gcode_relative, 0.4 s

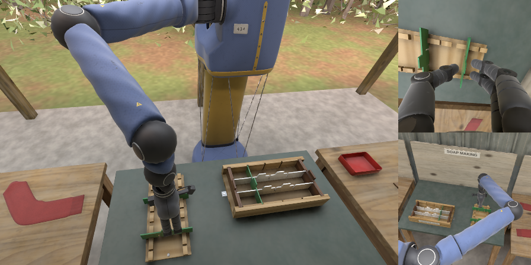R 841 -440 953, 7 1 -100, 99 12 7, 25, tips 0 -24 176, 15 23 178, -15 23 178. Base. Camera 1087 -394 1605, -69 11 -71, 14 99 2

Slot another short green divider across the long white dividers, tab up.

G91 G1 X6.5 Y-16.0 Z-25.6 A0.2 B0.1 C-5.4 S25.5
